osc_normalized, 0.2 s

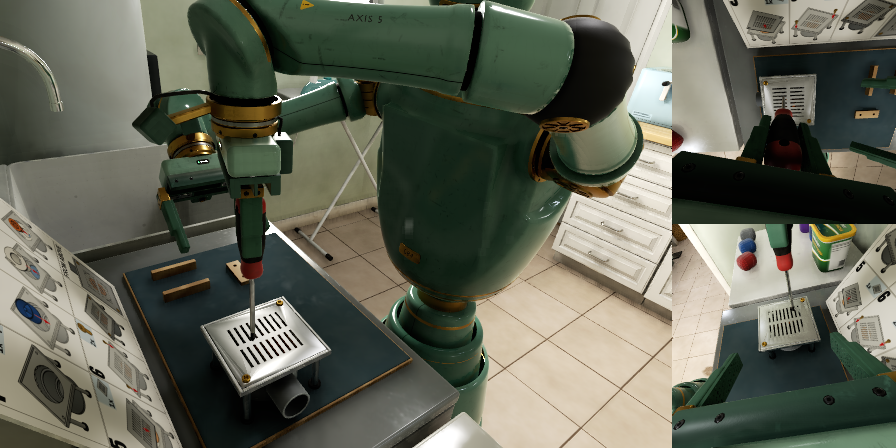R 550 -13 180, 1 80 -60, 100 0 2, 110. L 576 119 251, 0 1 -100, -29 -96 -1, 33. Base. Camera 754 494 499, -55 -68 -48, -81 59 8

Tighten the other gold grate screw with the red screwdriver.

[0.000, 0.000, 0.000, 0.000, 0.000, 0.000, -1.00, 0.046, 0.052, -0.001, -0.012, -0.011, 0.679, 0.58, 0.000, 0.000, 0.000]
